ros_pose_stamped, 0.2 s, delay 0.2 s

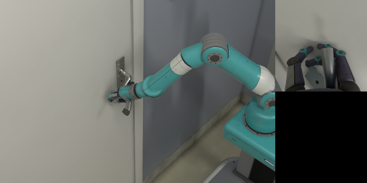R 390 -484 926, 25 -76 -60, 62 -36 70, 0, tips 0 -26 122, 10 -2 117, -10 -23 88. Camera 1209 437 2224, -51 -48 -72, -69 73 0
pose: {position: {x: 0.3899, y: -0.4837, z: 0.9265}, orientation: {x: 0.823, y: 0.355, z: -0.039, w: 0.443}}
gripper: {position: 0.0000}
thumb: {thumb_x: 0.0000, thumb_y: -0.0256, thumb_z: 0.1219}
index: {index_x: 0.0097, index_y: -0.0022, index_z: 0.1168}
middle: {middle_x: -0.0097, middle_y: -0.0233, middle_z: 0.0883}

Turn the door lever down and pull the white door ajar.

pose: {position: {x: 0.3869, y: -0.4603, z: 0.9202}, orientation: {x: 0.839, y: 0.320, z: -0.037, w: 0.439}}
gripper: {position: 0.0001}
thumb: {thumb_x: 0.0000, thumb_y: -0.0255, thumb_z: 0.1220}
index: {index_x: 0.0097, index_y: -0.0023, index_z: 0.1168}
middle: {middle_x: -0.0097, middle_y: -0.0239, middle_z: 0.0874}
